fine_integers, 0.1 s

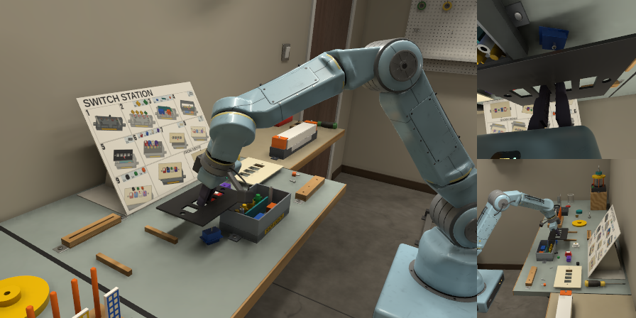R 543 358 89, 35 1 -94, -2 100 0, 10. Camera 125 903 437, 49 -80 -34, -84 -54 5
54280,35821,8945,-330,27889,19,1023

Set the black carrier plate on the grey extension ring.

51955,31389,9248,-235,27951,-91,0
